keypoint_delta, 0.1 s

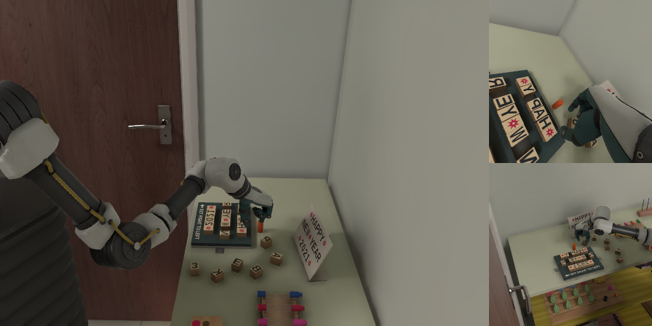R 45 697 982, 1 100 1, 87 -1 50, 19, tips 15 23 124, 15 71 125, 7 43 72, -10 40 65, -22 40 58. Base. Camera 1583, 1 46 89, 100 -2 0

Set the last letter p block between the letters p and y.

R525502478499499492499499508t500500500i500500500m500501501r500500501l500500500 B500500500
